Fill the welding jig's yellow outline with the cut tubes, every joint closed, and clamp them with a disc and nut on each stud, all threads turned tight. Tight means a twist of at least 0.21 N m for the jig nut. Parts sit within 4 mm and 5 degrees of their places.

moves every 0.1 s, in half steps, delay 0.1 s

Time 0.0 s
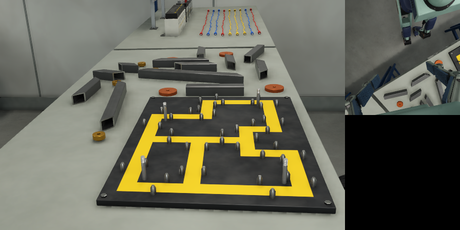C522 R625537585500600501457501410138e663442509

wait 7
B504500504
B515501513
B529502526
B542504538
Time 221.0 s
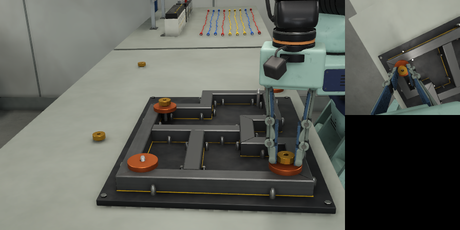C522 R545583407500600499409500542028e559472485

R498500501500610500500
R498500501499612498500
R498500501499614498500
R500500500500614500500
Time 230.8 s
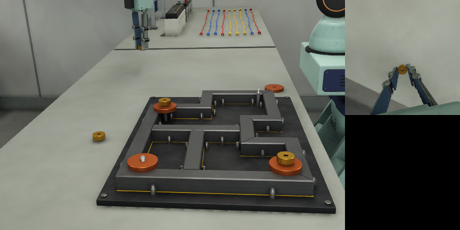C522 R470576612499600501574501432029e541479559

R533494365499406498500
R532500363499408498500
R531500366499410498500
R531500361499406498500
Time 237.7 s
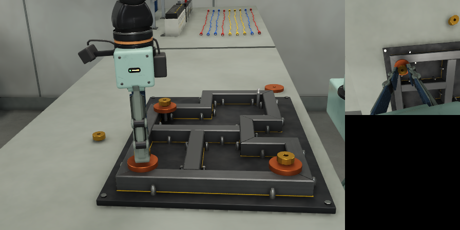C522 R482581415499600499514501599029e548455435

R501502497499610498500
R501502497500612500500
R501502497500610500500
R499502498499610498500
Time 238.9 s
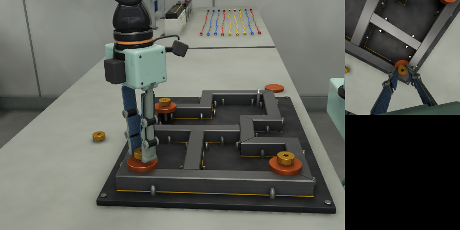C522 R482581416499600499545500411029e551456418

R499502498499610498500e501510466
R499502498499610498500
R499502498501612497500
R500502500501612497500
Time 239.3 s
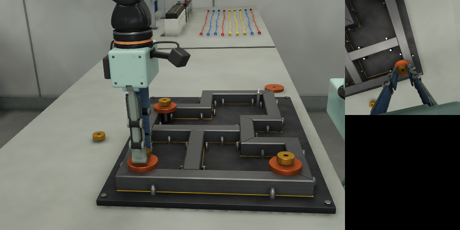C522 R482581416499600499463499407029e552457412

R500502500499610498500
R500502500499612498500e504514462
R500502500501612497500
R500502500501610497500
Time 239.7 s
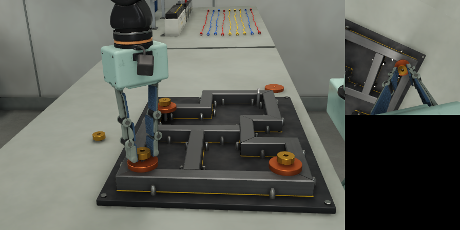C522 R482581416499600499406499466029e553460404

R500502500501610497500
R500502500501610497500
R500502500501612497500e502524454
R502500499501612497500
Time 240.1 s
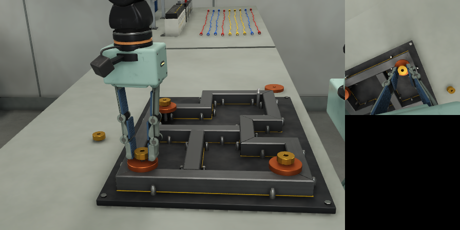C522 R482581416500600499412500548029e553464396

R502500499501608497500
R502500499501608497500
R502500499500612496500
R502500499500610496500e499538458
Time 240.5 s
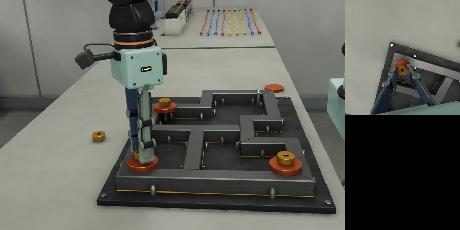C522 R482581417499600499477501597029e554469387

R501500497501604497500
R501500497501564497500
R501500497499522498500
hold
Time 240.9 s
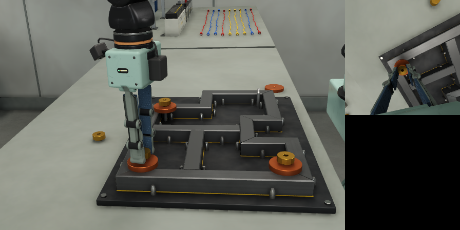C522 R482581417500600499537501593028e554475382

hold
R501500497500498500510
hold
hold
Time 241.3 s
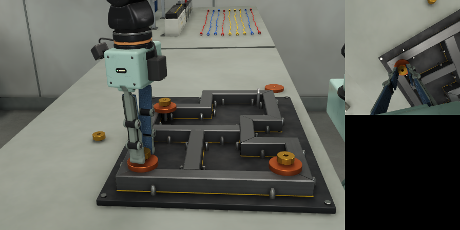C522 R482581416500600499537501593034e554475382

R499500503
R499500503500474500500
R498500501501430502500
R500500500499398503500
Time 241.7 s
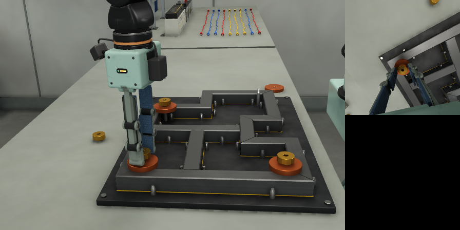C522 R482581416500600499522501597039e554472384

R500500500499388503500
R500500500499388503500
R500500500499390503500e497474535
R500500500499388503500
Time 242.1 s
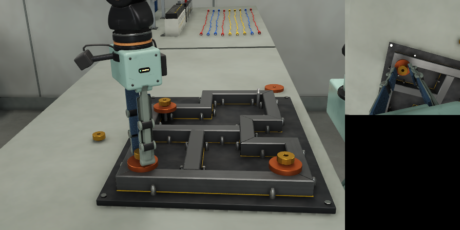C522 R482581416500600499442501582039e553466393

R500500500499388503500
R498498501499388503500
R500498500499390503500
R500500500499388503500
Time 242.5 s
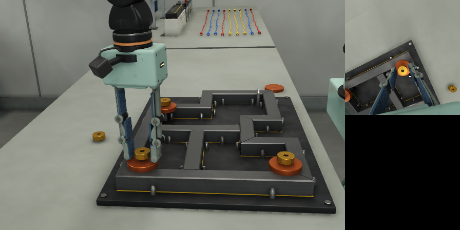C522 R482581416500600499401500510039e553461402

R500500500501390502500
R500500500501388502500e497490530
R500500500499388503500
R501500502498390501500
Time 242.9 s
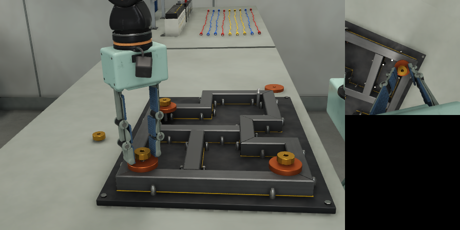C522 R482582416500600500427499432039e552458410

R500500500500390500500
R500500500499390503500
R500500500499390503500
R500498500501388502500e498494523
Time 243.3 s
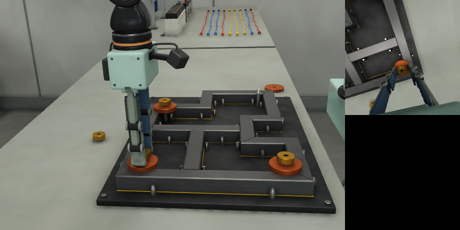C522 R482582416499600499503499400039e551456417

R500500500501388502500
R500500500500390500500
R500500500500390500500
R500500500498390501500
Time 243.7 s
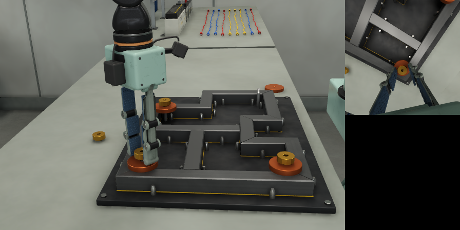C522 R482582416500600500577500437039e550455423

R500500500499390503500
R500500500501390502500
R500500500501388502500e496500520
R500500500500388500500
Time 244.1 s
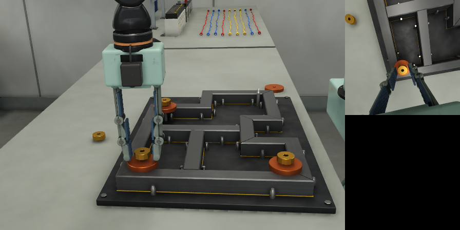C522 R482582415500600500599500516039e549455428

R500500500500388500500
R500500500500388500500
R500500500498390501500
R500500500498388501500
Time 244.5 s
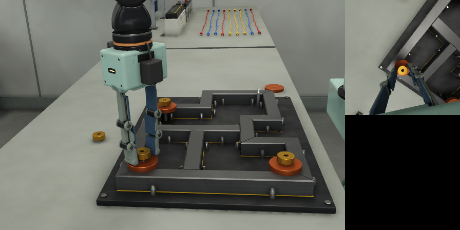C522 R482582415500600500553500585039e548455434

R500500500501388502500
R500500500501414502500
R500500500500460500500
R500500500500490500461
